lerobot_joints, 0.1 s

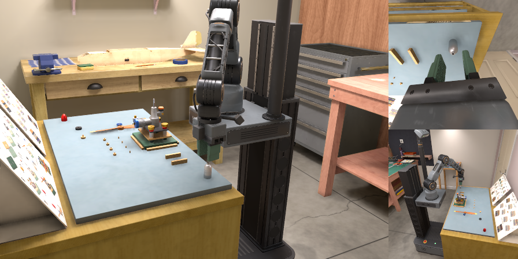R joints -53 35 98 0 47 43, 349 385 97, 0 0 -100, -16 99 1, 38. Torso joints 532. Base. Camera 852 1285 550, -42 -84 -34, -90 44 2
{"j1.pos": -52.9, "j2.pos": 35.5, "j3.pos": 97.7, "j4.pos": 0.4, "j5.pos": 46.7, "j6.pos": 43.5, "grip.pos": 40, "t1.pos": 531.6, "forward.pos": 0.0, "left.pos": 0.0, "turn_left.pos": 0.0}

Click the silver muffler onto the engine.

{"j1.pos": -53.0, "j2.pos": 37.2, "j3.pos": 97.9, "j4.pos": 0.4, "j5.pos": 44.9, "j6.pos": 43.5, "grip.pos": 40, "t1.pos": 531.5, "forward.pos": 0.0, "left.pos": 0.0, "turn_left.pos": 0.0}
